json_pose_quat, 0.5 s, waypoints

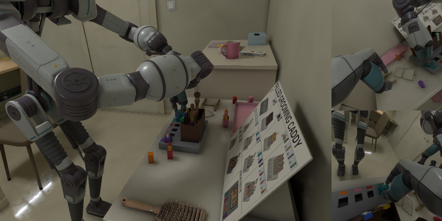R 606 84 81, 0 -1 -100, -76 65 0, 13, tips 21 35 154, 23 82 154, 9 54 92. L 592 268 153, 22 -4 -97, -96 17 -23, 18, tips 21 -31 153, 23 -84 154, 9 -54 93. Base. Camera 864 -794 528, -31 84 -44, 95 31 -7
{"right": {"position": [0.606, 0.084, 0.081], "rotation": [0.001, 0.421, -0.907, 0.002], "gripper": 0.013, "thumb": [0.021, 0.035, 0.154], "index": [0.023, 0.082, 0.154], "middle": [0.009, 0.054, 0.092]}, "left": {"position": [0.592, 0.268, 0.153], "rotation": [0.072, -0.637, 0.762, -0.088], "gripper": 0.018, "thumb": [0.021, -0.031, 0.153], "index": [0.023, -0.084, 0.154], "middle": [0.009, -0.054, 0.093]}, "base": [0.000, 0.000, 0.000]}

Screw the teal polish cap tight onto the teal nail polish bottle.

{"right": {"position": [0.606, 0.084, 0.082], "gripper": 0.000, "thumb": [0.021, 0.043, 0.154], "index": [0.024, 0.075, 0.155]}, "left": {"thumb": [0.021, -0.030, 0.153], "index": [0.022, -0.084, 0.154], "middle": [0.009, -0.054, 0.092]}}
